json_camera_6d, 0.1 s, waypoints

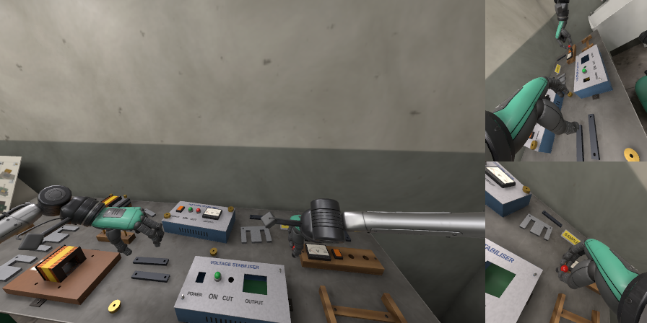R 151 246 463, 1 92 38, 13 -38 92, 12, tips 15 33 124, 23 59 125, 6 61 125, -10 42 56, -22 41 51. L -276 233 447, 24 87 43, -94 31 -10, 66, tips 15 -6 125, 24 -87 125, 6 -87 125, -10 -40 66, -21 -39 59. Base. Camera 542, -1 -93 -38
{"right": {"position": [0.151, 0.246, 0.463], "rotation": [-0.992, -0.039, 0.120, 0.126, -0.379, 0.917], "gripper": 0.012, "thumb": [0.015, 0.033, 0.124], "index": [0.023, 0.059, 0.125], "middle": [0.006, 0.061, 0.125], "ring": [-0.010, 0.042, 0.056], "little": [-0.022, 0.041, 0.051]}, "left": {"position": [-0.276, 0.233, 0.447], "rotation": [0.222, 0.377, -0.899, -0.945, 0.311, -0.103], "gripper": 0.066, "thumb": [0.015, -0.006, 0.125], "index": [0.024, -0.087, 0.125], "middle": [0.006, -0.087, 0.125], "ring": [-0.010, -0.040, 0.066], "little": [-0.021, -0.039, 0.059]}, "base": [0.000, 0.000, 0.000]}

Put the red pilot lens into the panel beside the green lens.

{"right": {"position": [0.003, 0.262, 0.430], "rotation": [-0.992, -0.039, 0.122, 0.128, -0.378, 0.917], "gripper": 0.000, "thumb": [0.016, 0.047, 0.119], "index": [0.022, 0.054, 0.123], "middle": [0.005, 0.053, 0.122], "ring": [-0.009, 0.041, 0.057], "little": [-0.021, 0.041, 0.052]}, "left": {"position": [-0.276, 0.233, 0.447], "rotation": [0.221, 0.379, -0.899, -0.945, 0.311, -0.101], "gripper": 0.066, "thumb": [0.015, -0.006, 0.125], "index": [0.024, -0.087, 0.125], "middle": [0.006, -0.088, 0.125], "ring": [-0.010, -0.040, 0.066], "little": [-0.021, -0.039, 0.059]}, "base": [0.000, 0.000, 0.000]}
